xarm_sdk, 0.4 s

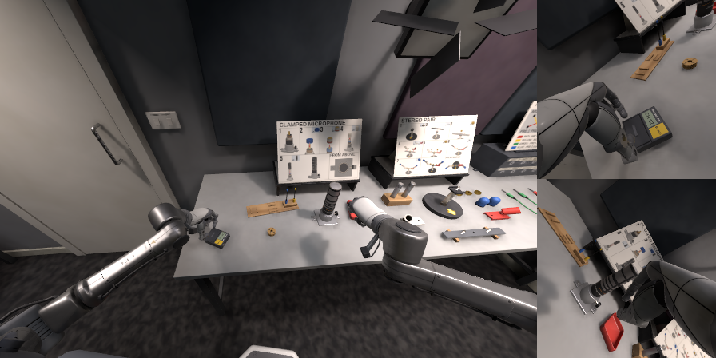R 581 -263 174, 49 -18 -85, 80 47 37, 7, tips 16 34 135, 17 66 135, 6 47 81, -11 44 72. L 539 292 49, -3 -15 -99, -97 25 0, 22, tips 15 -21 122, 19 -70 123, 7 -47 74, -11 -44 66. Base. Camera 138 8 707, 75 8 -66, 11 -99 0
right.set_servo_cartesian([580.5, -262.9, 173.9, 156.7, 22.2, 111.2])
right.set_gripper_position(58)
right.move_thumb(15.7, 33.6, 134.5)
right.move_index(16.7, 66.3, 135.2)
right.move_middle(6.2, 47.3, 80.6)
right.move_ring(-10.8, 43.7, 71.6)
left.set_servo_cartesian([538.7, 292.4, 49.5, -179.7, -8.9, -104.4])
left.set_gripper_position(177)
left.move_thumb(14.8, -20.9, 121.8)
left.move_index(18.5, -70.3, 122.7)
left.move_middle(7.3, -47.0, 74.5)
left.move_ring(-10.8, -44.4, 65.7)
base.move(0.0, 0.0, 0.0)

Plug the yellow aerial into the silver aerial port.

right.set_servo_cartesian([598.5, -193.6, 166.7, 160.6, 34.3, 124.8])
right.set_gripper_position(60)
right.move_thumb(15.9, 33.6, 134.6)
right.move_index(16.3, 67.2, 135.3)
right.move_middle(6.4, 46.8, 80.5)
right.move_ring(-11.1, 43.8, 70.9)
left.set_servo_cartesian([534.4, 298.1, 57.6, -179.7, -22.6, -106.0])
left.set_gripper_position(396)
left.move_thumb(10.7, -2.9, 133.5)
left.move_index(16.4, -90.5, 132.2)
left.move_middle(7.0, -47.3, 80.0)
left.move_ring(-10.8, -43.5, 70.4)
base.move(0.2, -0.1, 0.0)
